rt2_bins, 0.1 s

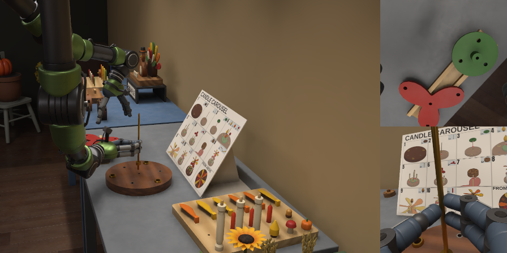R 493 -28 142, 97 -25 -3, -25 -97 -4, 1, tips 0 -11 145, 12 8 146, -12 7 147. L 600 221 165, 0 0 -100, -100 0 0, 126, tips 0 75 145, 12 -74 147, -12 -74 147. Base. Camera -458 -1070 685, 72 61 -32, 65 -76 3

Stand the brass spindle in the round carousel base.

0 129 128 126 124 131 128 255 128 128 128 128 128 128 128 128 128 128 128 128 128 128 128 0 128 128 128 128 128 128 128 128 128 128 128 128
